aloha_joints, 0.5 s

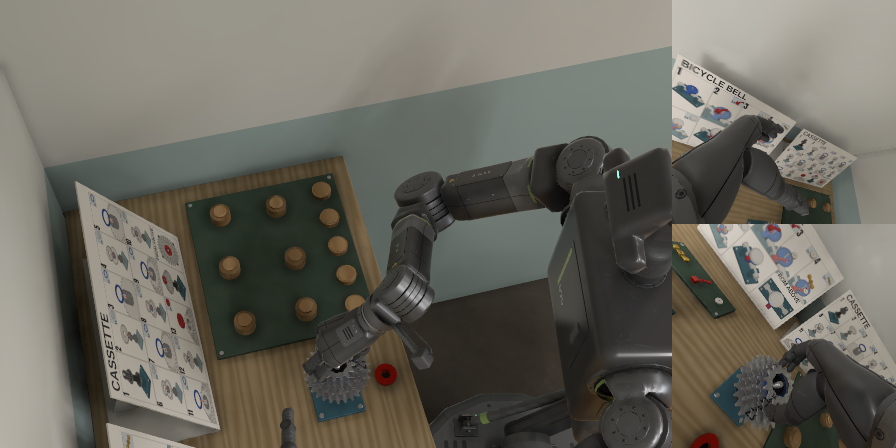R joints 50 16 -59 116 22 -99 38, 433 -16 137, 10 -13 -99, 89 45 3, 58, tips 15 9 125, 24 82 126, 6 83 126, -10 41 62, -21 40 57. L joints 54 36 -5 103 60 -90 95, 554 217 415, 34 -88 -34, -80 -46 39, 96, tips 15 12 123, 21 -106 124, 4 -106 125, -13 -107 122, -28 -104 102. Torso joints 366. Base. Camera 468 662 1703, -2 -52 -85, -100 2 1
[0.950, 0.620, -0.091, 1.801, 1.054, -1.570, 1.655, 1.00, 0.015, 0.012, 0.123, 0.021, -0.106, 0.124, 0.004, -0.106, 0.125, -0.013, -0.107, 0.122, -0.028, -0.104, 0.102, 0.871, 0.280, -1.023, 2.019, 0.393, -1.722, 0.659, 0.60, 0.015, 0.009, 0.125, 0.024, 0.082, 0.126, 0.006, 0.083, 0.126, -0.010, 0.041, 0.062, -0.021, 0.040, 0.057, 0.366, 0.000, 0.000, 0.000]

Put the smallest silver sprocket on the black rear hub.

[0.950, 0.620, -0.091, 1.801, 1.054, -1.570, 1.655, 1.00, 0.015, 0.012, 0.123, 0.021, -0.106, 0.124, 0.004, -0.106, 0.125, -0.013, -0.107, 0.122, -0.028, -0.104, 0.102, 0.865, 0.280, -1.026, 2.019, 0.388, -1.718, 0.660, 0.58, 0.015, 0.010, 0.125, 0.023, 0.080, 0.126, 0.006, 0.082, 0.125, -0.010, 0.041, 0.062, -0.021, 0.040, 0.057, 0.366, 0.000, 0.000, 0.000]
